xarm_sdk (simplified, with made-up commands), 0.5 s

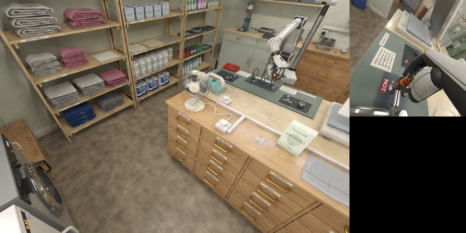R 575 -102 985, 2 -2 -100, 57 82 0, 34, tips 21 39 176, 34 94 178, 9 94 178, -14 57 93, -30 55 84. Base. Camera 2167 -426 1662, -69 -29 -66, -40 91 2
arm.set_servo_cartesian([575.0, -102.0, 984.7, -179.7, 1.4, 145.3])
arm.set_gripper_position(215)
arm.move_thumb(21.2, 38.5, 176.5)
arm.move_index(33.8, 94.1, 178.1)
arm.move_middle(9.2, 94.4, 177.8)
arm.move_ring(-14.0, 57.0, 93.4)
arm.move_little(-30.3, 55.2, 84.4)
base.move(0.0, 0.0, 0.0)

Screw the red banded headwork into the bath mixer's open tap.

arm.set_servo_cartesian([576.4, -102.4, 983.7, -179.8, 0.2, 190.2])
arm.set_gripper_position(212)
arm.move_thumb(21.4, 38.7, 176.5)
arm.move_index(33.8, 93.9, 178.1)
arm.move_middle(8.7, 94.0, 177.7)
arm.move_ring(-14.3, 57.0, 93.2)
arm.move_little(-30.2, 55.6, 84.3)
base.move(-0.1, 0.0, 0.0)
